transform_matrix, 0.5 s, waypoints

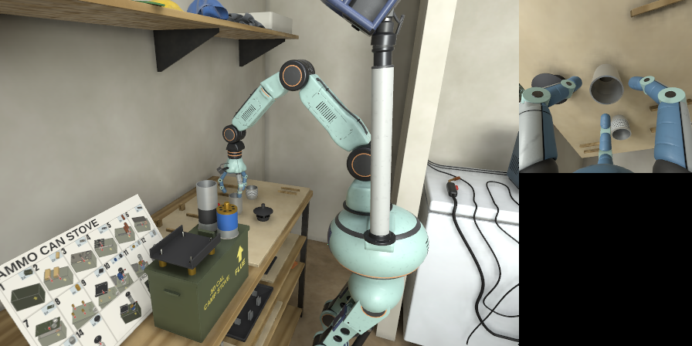R 507 -48 119, 0 0 -100, 71 -71 0, 77, tips 0 -47 147, 40 23 146, -40 23 147. Base. Camera -66 1107 659, 35 -87 -34, -93 -37 0
matrix: 0.709 0.705 0.004 0.507 0.705 -0.709 0.003 -0.048 0.005 0.001 -1.000 0.119; gripper: 0.077; thumb: 0.000 -0.047 0.147; index: 0.040 0.023 0.146; middle: -0.040 0.023 0.147
base: 0.000 0.000 0.000

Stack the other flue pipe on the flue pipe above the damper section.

matrix: 0.703 0.711 0.006 0.509 0.711 -0.703 -0.008 -0.049 -0.001 0.010 -1.000 0.085; gripper: 0.078
